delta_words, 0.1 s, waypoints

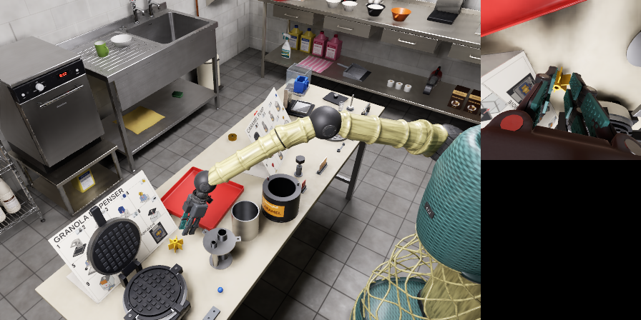R -225 1166 928, -37 90 -22, 49 -1 -87, 24. Base. Camera 2077, -1 66 75, 100 1 0

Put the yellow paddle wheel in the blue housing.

R left 4 down 13 near 2 tipaway 0 B500500500
